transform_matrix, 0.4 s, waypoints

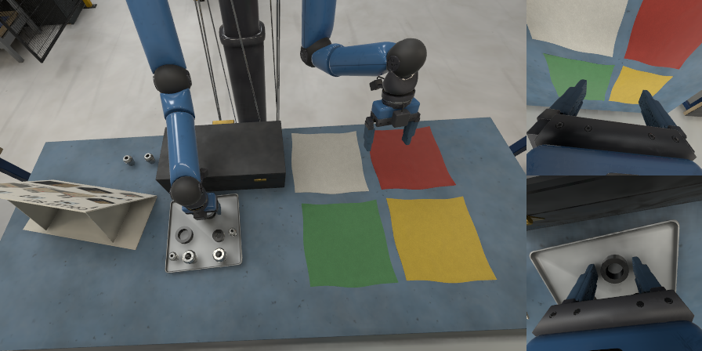R 526 -166 22, -10 0 -99, 0 100 -1, 63. L 446 382 228, 32 11 -94, -2 99 11, 94. Base. Camera 806 29 788, -46 0 -89, 8 100 -4
right matrix: -0.994 0.004 -0.105 0.526 0.004 1.000 -0.005 -0.166 0.105 -0.005 -0.994 0.022; gripper: 0.063
left matrix: -0.946 -0.019 0.324 0.446 0.019 0.993 0.115 0.382 -0.324 0.115 -0.939 0.228; gripper: 0.094
base: 0.000 0.000 0.000

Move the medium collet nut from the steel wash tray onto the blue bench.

right matrix: -0.995 0.004 -0.103 0.526 0.004 1.000 -0.005 -0.165 0.103 -0.005 -0.995 0.022; gripper: 0.006
left matrix: -0.946 -0.019 0.324 0.445 0.019 0.993 0.115 0.382 -0.324 0.115 -0.939 0.228
